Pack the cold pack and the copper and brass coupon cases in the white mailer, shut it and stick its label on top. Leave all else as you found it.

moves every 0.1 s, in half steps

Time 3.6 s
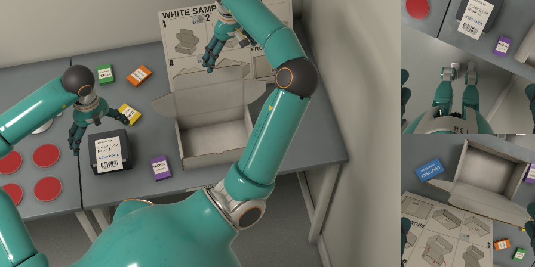C559 R500822511500600500415500448126t500425646i512574647m488574647e536763442 L413829452500600499585501553126t500575645i512426647m488426647e359787406

B517512509
hold
hold
hold
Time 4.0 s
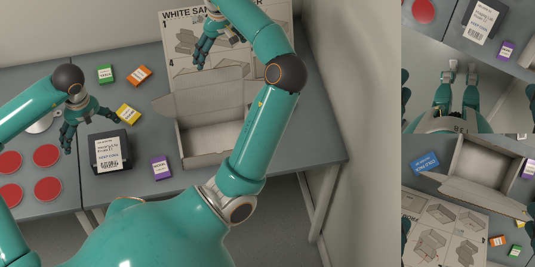C559 R496822512499600501415500447126t500425646i512574647m488574647e530763446 L410828452500600499585501553126t500575645i512426647m488426647e353787407

R503498500500500500500
hold
R496500501
hold
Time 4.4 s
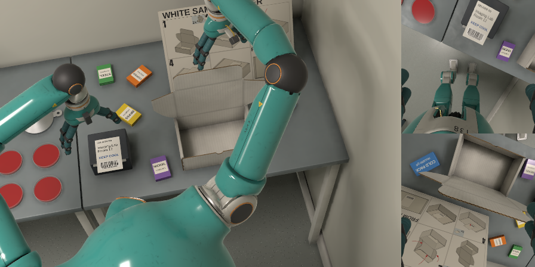C559 R496822512500600500415500447126t500425646i512574647m488574647e530763445 L410829452500600499585501553126t500575645i512426647m488426647e354787407

hold
hold
hold
R532536498500494500500t500501500i500499500m500499500e548532506 Lt500493500i500507500m500507500
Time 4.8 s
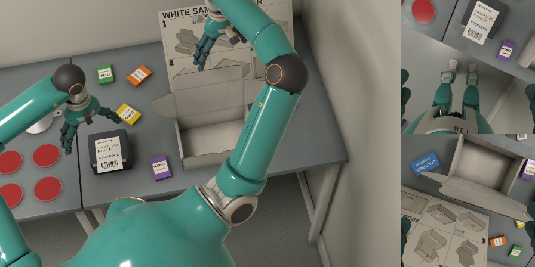C559 R497823512500600501416500446126t500425646i512574647m488574647e530763445 L410828452500600499585501553126t500575646i512426647m488426647e354787407

R565574495500488500500e583560506 Lt500488500i500512500m500512500
R578590492500486500500 Lt500489500i500511500m500511500
R573590493500486500500 Lt500491500i500511500m500511500
R569586494500486500500e546532484 Lt500493500i500511500m500511500
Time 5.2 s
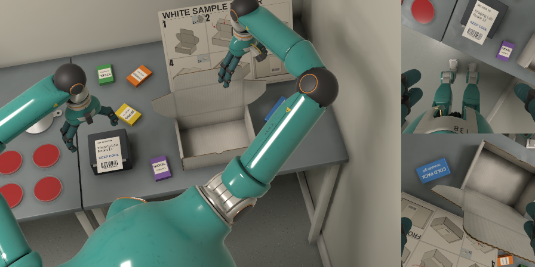C559 R512843510499600500422499437126t500426646i512573647m488573647e548776445 L410828452500600499585501553103t500561646i512441647m488441647e354787407

R568588495502486499500 Lt500494500i500511500m500511500
R570590498502486499500 Lt500494500i500511500m500511500
R569592504499486498500 Lt500494500i500510500m500510500
R567594511499486498500e507522515 Lt500493500i500504500m500504500
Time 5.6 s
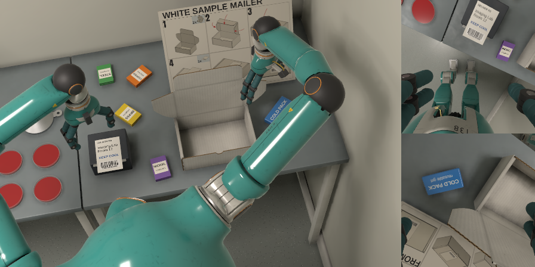C559 R527863510500600500430500429126t500426646i512573647m488573647e552779444 L410828452500600499585501553082t500554646i512454647m488454647e354787407

R562594517500486500500 Lt500492500i500504500m500504500
R558594526502486499500 Li500500499m500500499
R550596532502486499500 Li500507500m500507500
R540600535500486500500 Lt500500499i500502500m500502500
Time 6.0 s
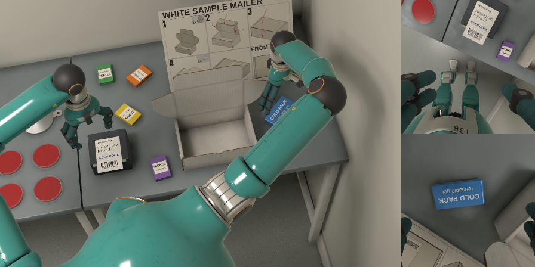C559 R538884516500600500438500422126t500426646i512573647m488573647e555791449 L410828452500600499585501553072t500547646i512458647m488458647e354787407

R529596533500486500500 Lt500497499i500501500m500501500
R515560519 Lt500495500i500503500m500504500
Lt500485499i500511499m500511499
Lt500499500i500499500m500499500
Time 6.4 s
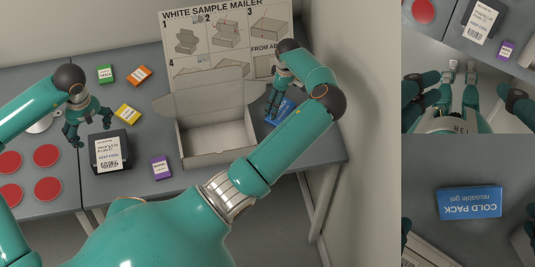C559 R541895519500600500442500418126t500426646i512573647m488573647e557804453 L410828452500600499585501553057t500538645i512464646m488464646e354787407

R497498500502500499500 Lm500495500
hold
hold
R499532498
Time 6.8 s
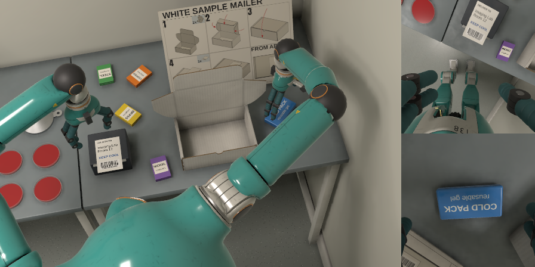C559 R541895519500600500442500418126t500426646i512573647m488573647e557804453 L410828452500600499585501553069t500543645i512458647m488457647e354787407

R498564497
R500576497
R500566500t500504500i500496500m500496500
R500550500t500505500
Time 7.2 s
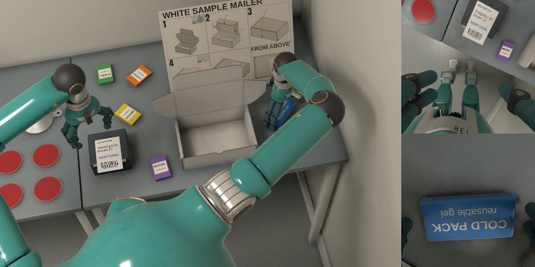C559 R540910519500600500442500418125t500428646i512570647m488570647e558814455 L410828452500600499585501553069t500544645i512458647m488457646e354787407

R500532500i500496500m500496500
R500518500t500504500i500496500m500496500
R500508500i500496500m500496500
R500508500t500504500i500495500m500495500
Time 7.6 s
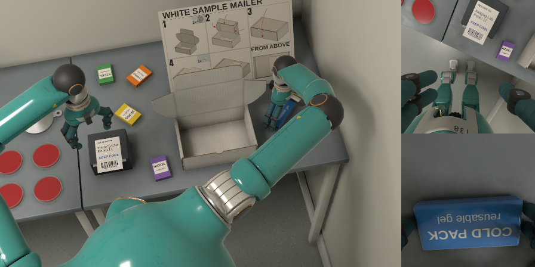C559 R540913519500600500442500418120t500431645i512568646m488568646e558817456 L410828452500600499585501553069t500544645i512458647m488457646e354787407

Rt500504500i500494500m500494500
R502508499t500505500
R502508499t500505501i500493501m500493501
Rt500505501i500492501m500492501
Rt500505501
Ri500492501m500492501
R502502499t500500501i500492501m500492501
R502498499i500492501m500492501
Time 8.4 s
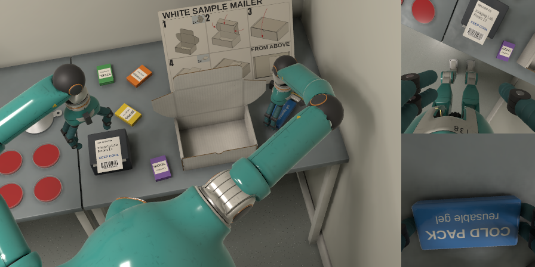C559 R540913519500600500442500418110t500434645i512561646m488561646e558817456 L410829452500600499585501553069t500544645i512458647m488457646e354787407

Ri500493501m500493501
R500498500t500502501i500498501m500498501
Rt500510502i500496501m500496501
Rt500516502i500492501m500492501
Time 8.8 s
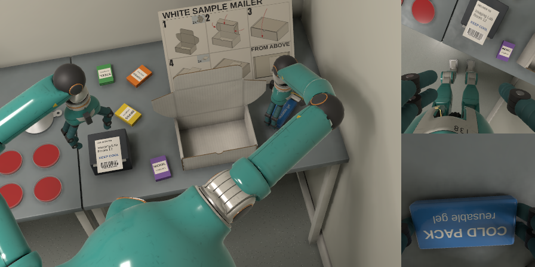C559 R540913519500600500442500418107t500434646i512558647m488558647e558817456 L410828452500600499585501553069t500544645i512458647m488457646e354787407

R500496500t500517502i500488501m500488501
R500482500
R502462499m500487501
R509430495500512500500
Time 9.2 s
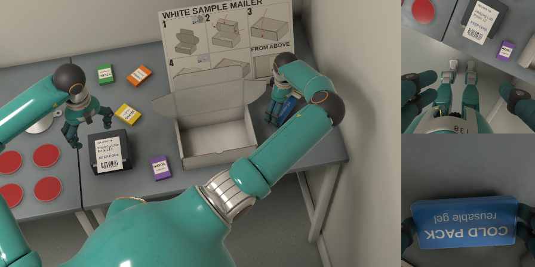C559 R540909519500600500442500418105t500436646i512558647m488558647e558813455 L410828452500600499585501553069t500544645i512458647m488457646e354787407

R516406485500524500500
R512406460500528500500
R496422437500528500500
R463446427497530500500
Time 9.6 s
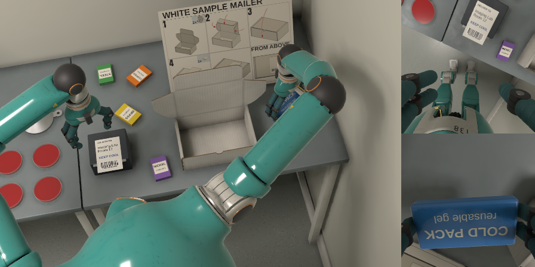C559 R542888509500600501425501433105t500436646i512558647m488558647e554789449 L410828452500600499585501553069t500544645i512458647m488457646e354787407

R432466429497530500500
R412480440500530500500
R402486450500530500500e478470494
R395492458498530501500
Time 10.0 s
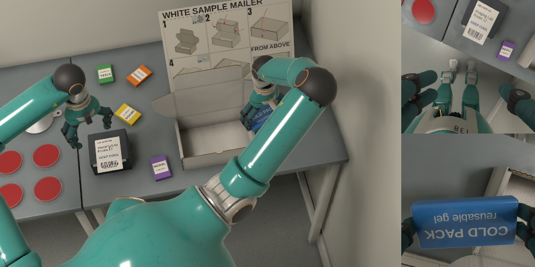C559 R522884496500600501412501452105t500436646i512558647m488558647e547776446 L410828452500600499585501553069t500544645i512458647m488457646e354787407

R396494468498528501500
R400496477498528501500
R405500483498526501500
R417506489500522500500
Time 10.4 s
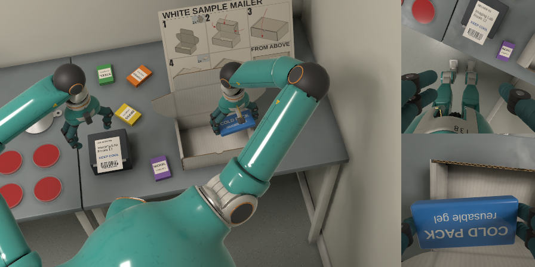C559 R501883492500600500405500470105t500436646i512558647m488558647e544778451 L410828452500600499585501553069t500544645i512458647m488457646e354787407

R427512494500520500500
R432516500500520500500
R440516501500516503500
R464510500500508503500
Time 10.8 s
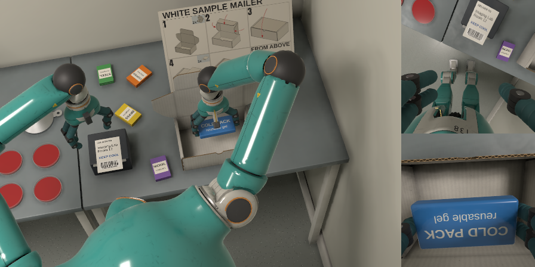C559 R488886492501600500401501483105t500436646i512558647m488558647e531777459 L410828452500600499585501553069t500544645i512458647m488457646e354787407

hold
hold
hold
R499530498
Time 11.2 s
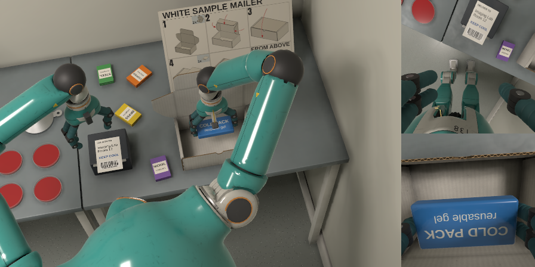C559 R487887492500600500401500483105t500436646i512558647m488558647e530777459 L410828452500600499585501553069t500544645i512458647m488457646e354787407

R499560498e481528530
R500574497e473536534 Le500502500
R499570498500502500500e463530531
R497560500
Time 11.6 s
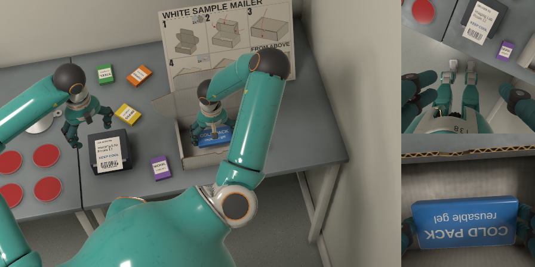C559 R487902491501600500401501484105t500436646i512558647m488558647e523783466 L410828452500600499585501553069t500544645i512458647m488457646e354787407

R500556497
R499542498
R500530500t500511502i500491501m500491501
R500512500t500504501i500497501m500497501
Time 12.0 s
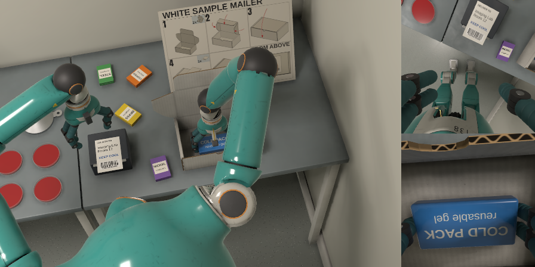C559 R487910491500600500401500484106t500436646i512558647m488558646e517787470 L410828452500600499585501553069t500544645i512458647m488457646e354787407

R500498500t500499500i500501500m500501500e514504499
Rt500498500i500502500m500502500
Rt500497500i500503500m500503500
R500498500t500496500i500504500m500504500
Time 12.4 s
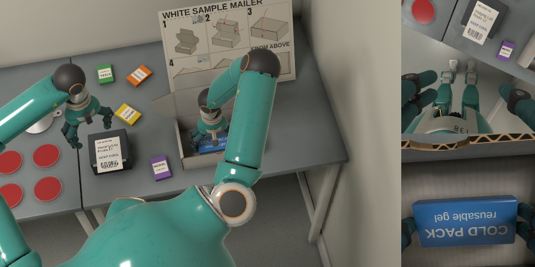C559 R487910492500600500401500484112t500432646i512561647m488561646e518788470 L410828452500600499585501553069t500544645i512458647m488457646e354787407

Rt500495500i500508500m500507500
Rt500499500i500506500m500506500
hold
hold
R500456500
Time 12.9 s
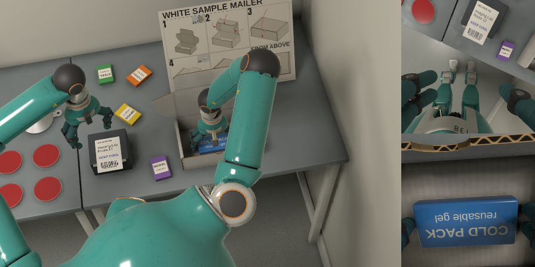C559 R487910491501600500401501484120t500431646i512568647m488568646e518788470 L410828452500600499585501553069t500544645i512458647m488457646e354787407

R501410502
R501392502
R502394499
R501382502e576486451
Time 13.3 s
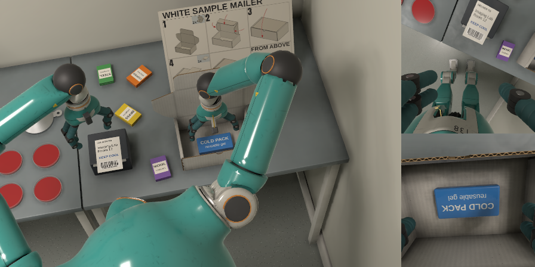C559 R487892491500600500401500484121t500431646i512568647m488568646e532780461 L410828452500600499585501553069t500544645i512458647m488457646e354787407

R501378502e575500454
R502418499
hold
hold
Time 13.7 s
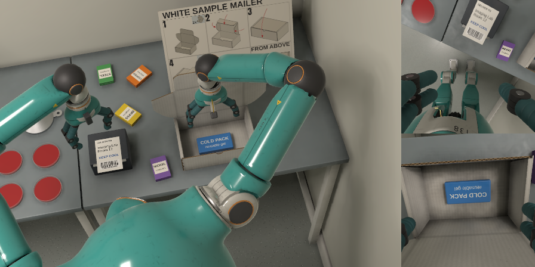C559 R487872491500600500401500484121t500431646i512568647m488568646e542780454 L410828452500600499585501553069t500544645i512458647m488457646e354787407

hold
hold
hold
B500500498
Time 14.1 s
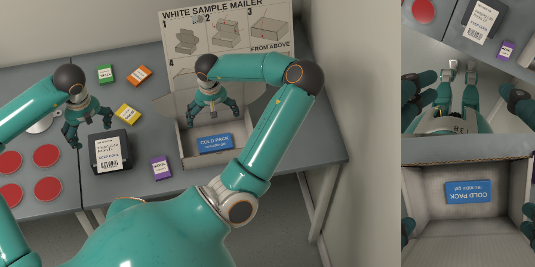C559 R487873491500600500401500484121t500431646i512568647m488568646e542780454 L410828452500600499585501553069t500544645i512458647m488457646e354787407

B501500490
B503500480
B505500469
B506500460
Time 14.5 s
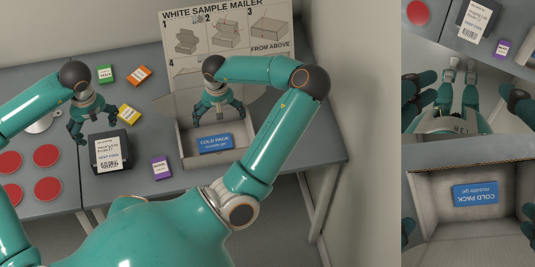C559 R493873490500600500401500489121t500431646i512568647m488568646e546780450 L414828455500600499587501549069t500544645i512458647m488457646e356787413

B507499451
B509499442
B510499435
B510499430
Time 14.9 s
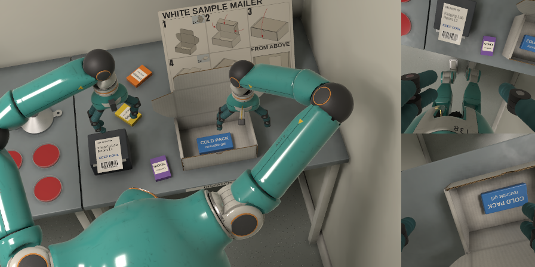C559 R512873484500600500400500506121t500431646i512568647m488568646e557780435 L428828463499600499594501533069t500544645i512458647m488457646e363787432

B511499425
B511500422
B511500421
B512499420
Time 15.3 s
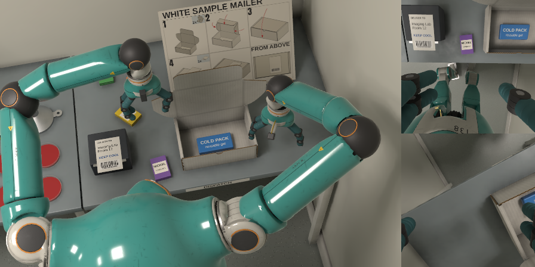C559 R535873470500600500404500529121t500431646i512568647m488568646e568780413 L449828469499600499599501510069t500544645i512458647m488457646e378787454

B512499422
B511499424
B510499429
B510499434
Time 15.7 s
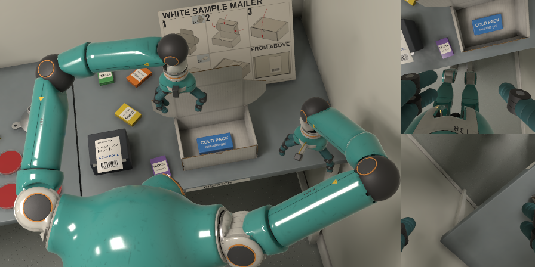C559 R554873452500600500414500550121t500431646i512568647m488568646e573780388 L470828471499600500599501487069t500544645i512458647m488457646e398787472

B509499441
B507500449
B506500458
R499498498 B505500468
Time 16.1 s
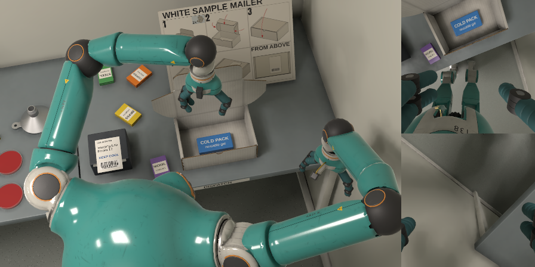C559 R564873438500600500422500562121t500431646i512568647m488568646e573780371 L484829469499600500596501473069t500544645i512458647m488457646e414787481

B503500478
B501500488
hold
hold
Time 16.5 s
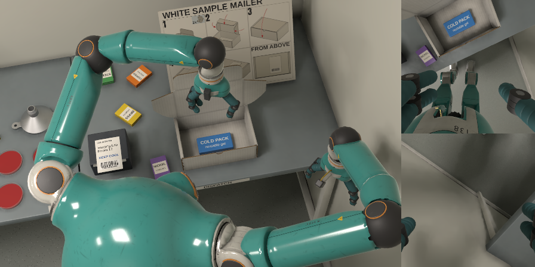C559 R567873432500600500425500567121t500431646i512568647m488568646e573780366 L489828468499600500595501468069t500544645i512458647m488457646e418787483

hold
hold
hold
hold
hold
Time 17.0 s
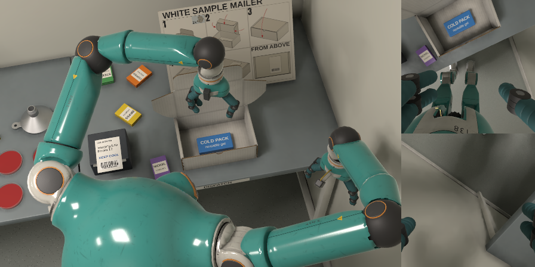C559 R567872432500600500425500567121t500431646i512568647m488568646e573780367 L489828468499600500595501468069t500544645i512458647m488457646e418787483

R503502500501498502500
R507504502505496503500
R510506503509494505500
R511510504513492507500e517532469
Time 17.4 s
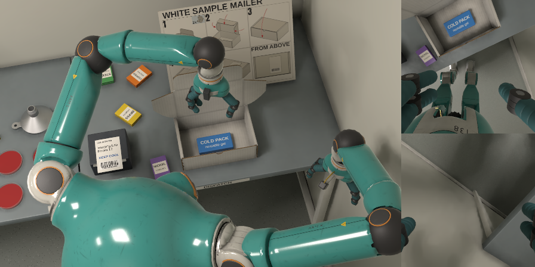C559 R569874433497600504423495564121t500431646i512568647m488568646e575783364 L489828468499600500595501468069t500544645i512458647m488457646e418787483

R511514507517490509500e517540464
R509520511520486510500e522554460
R504526515524482511500e525570460
R498532520525478513500e523580461
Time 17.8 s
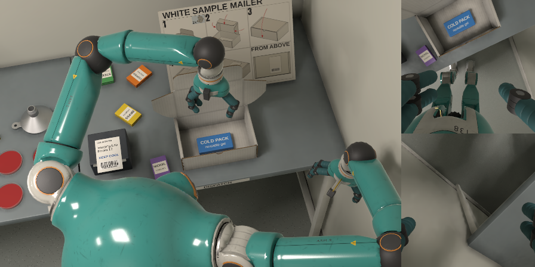C559 R570878436487597520417479552121t500431646i512568647m488568646e579795355 L488828468499600500595501468069t500544645i512458647m488457646e418787483

R487536528528476513500e523590471
R476542537530474512500e521604481
R460540546533470512500e516606488
R450542550533468512500e508608501
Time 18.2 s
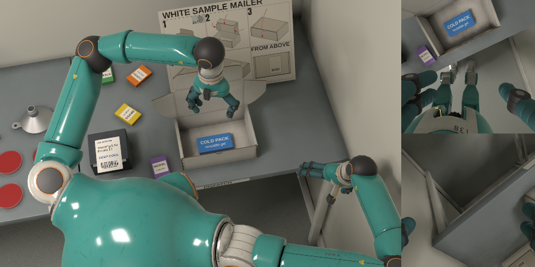C559 R562888445472589536412461526121t500431646i512568647m488568646e583816351 L489829468499600499595501468069t500544645i512458647m488457646e418787484

R438536557534468511500e503606510
R429528561535468508500
R419532559532468508500
R414518560533468507500
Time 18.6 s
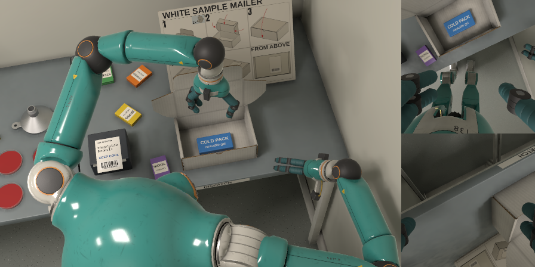C559 R545893459456576548412453493121t500431646i512568647m488568646e583839356 L489828468499600500595501468069t500544645i512458647m488457646e418787484

R415510554531470507500
R419506549528474506500
R428502541524478504500
R438498531520482502500
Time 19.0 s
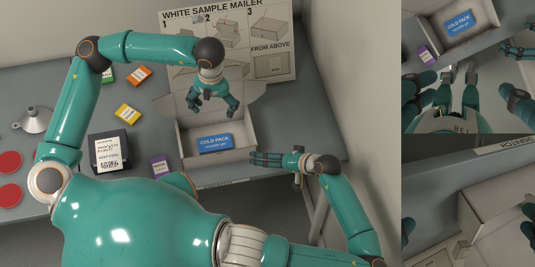C559 R528894469444564552417454467121t500431646i512568647m488568646e579854364 L489828468499600500595501468069t500544645i512458647m488457646e418787484

R454496523514488502500
R470498513508492501500
hold
hold
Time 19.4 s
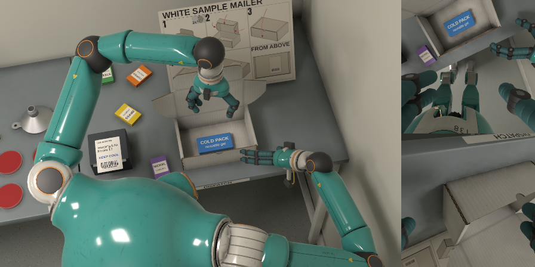C559 R522893472441561553419456460121t500431646i512568647m488568646e578858368 L489828468499600500595501468069t500544645i512458647m488457646e418787484

hold
R500500500
Rt500502500i500498500m500498500
Rt500510500i500490500m500489500 L468518505501490502500e464488506
Rt500512500i500488500m500488500 L424544514502474503500e421490516
Rt500510500i500488500m500488500 L396558516502466503500e398506522
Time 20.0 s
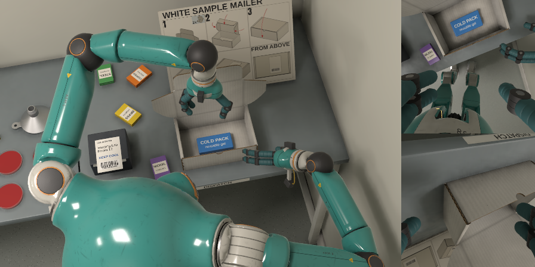C559 R522893472441561553419456460104t500439646i512560647m488559647e578858368 L481833469498600501597502476069t500544645i512458647m488457646e410786485

Rt500506500i500488500m500488500 L387560512502464503500
Rt500504500i500488500m500488500 L388560509504464502500
Rt500505500i500488500m500488500 L391560510505464503500
Rt500507500i500488500m500488500 L394562514504464505500
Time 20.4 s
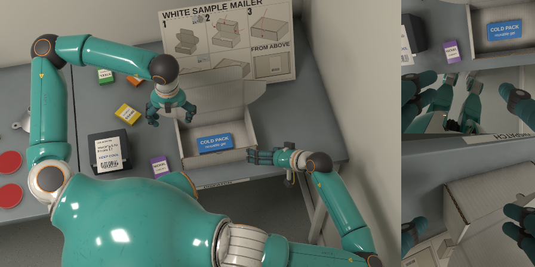C559 R522893472441561553419456461083t500446646i512546647m488546646e577858368 L457846472496600504600504503069t500544645i512458647m488457646e387790488

Rt500508500i500488500m500488500 L395564519504462505500
Rt500509500i500488500m500488500 L398564529504464502500
Rt500509500i500488500m500488500 L403566538507464502500
Rt500509500i500488500m500488500 L410568550507464502500
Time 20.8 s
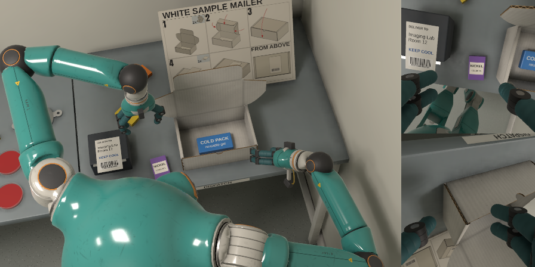C559 R522893472441561553419456460059t500456646i512532647m488532647e577858368 L434860478493600506595505531069t500544645i512458647m488457646e365797485

Rt500511500i500495500m500495500 L421568562505464503500
Rt500512500i500495500m500495500 L437570578506464501500
Rt500512500i500496500m500496500 L452570591507464502500
Rt500506500i500499500m500499500 L469566600507466502500
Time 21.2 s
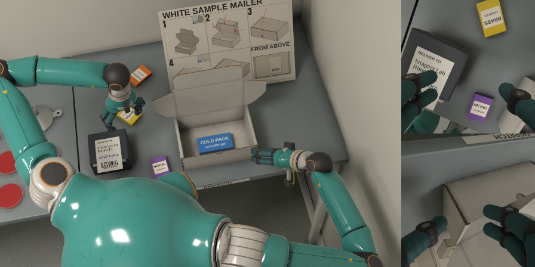C559 R522893472441561553419456461038t500469646i512524647m488524647e577858368 L420875494490599507583505556069t500544645i512458647m488457646e353804481

Rt500504499i500495499m500495499 L486564605508466501500
Rt500505500i500499500m500499500 L497568604510464500500
Rt500505498i500497499m500497499 L507574596510464500500
Rt500501500i500501500m500501500 L509554567507476499500
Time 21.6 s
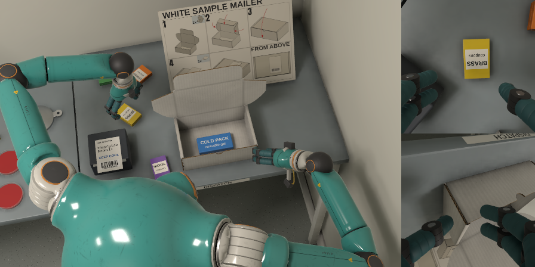C559 R522893472441561553419456461029t500475645i512521646m488521646e577858368 L418891516486599510565501576069t500544645i512458647m488457646e358814485

Rt500501500 L507522528504490499500
hold
L503500498
Rt500501500
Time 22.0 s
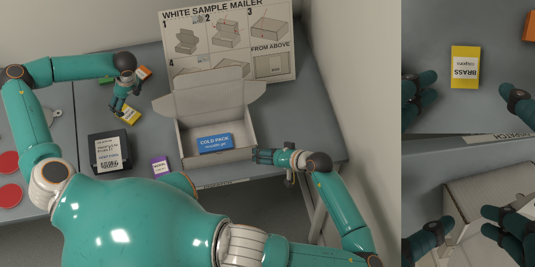C559 R522893472441561553419456460029t500476645i512522646m488522646e577858368 L418894519486598511562500579069t500544645i512458647m488457646e360816486

L503500500
hold
L503498500
hold
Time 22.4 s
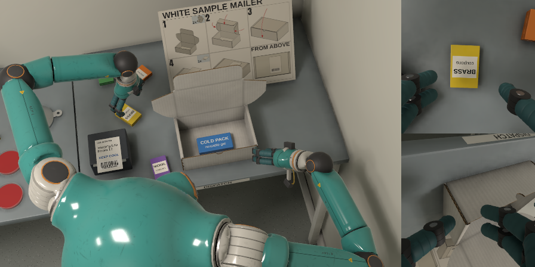C559 R522893472441561553419456461028t500477645i512522646m488522646e577858368 L419894519486598511562500579069t500544645i512458647m488457646e360816486

hold
L494530502
L487560503500498500500e501522502
L485572504
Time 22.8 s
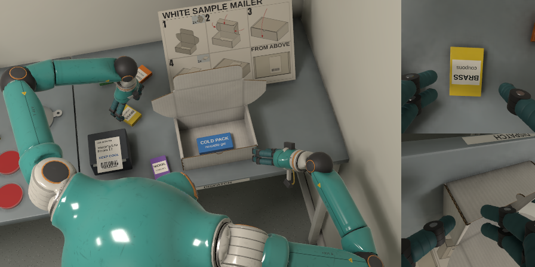C559 R522893472441561553419456461028t500477645i512522646m488522646e577858368 L417902520486598511561500579069t500544645i512458647m488457646e360818487

L488560507t500496500i500504500m500504500
L491546505t500495500i500505500m500505500
L495532504t500495500i500505500m500505500
L497518502t500495500i500505500m500505500
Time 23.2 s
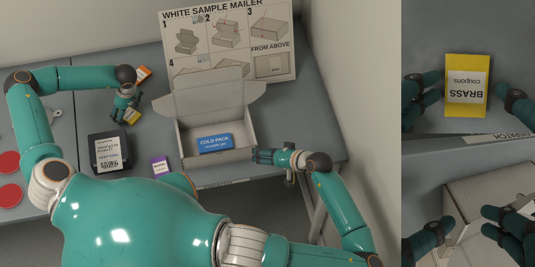C559 R522893472441561553419456461028t500477645i512522646m488522646e578858368 L416911521486598511561500579060t500539645i512462647m488462647e361823487

Lt500495500i500505500m500505500
L500502500t500495500i500505500m500505500
Lt500495500i500505500m500505500
L500502500t500495500i500505500m500505500
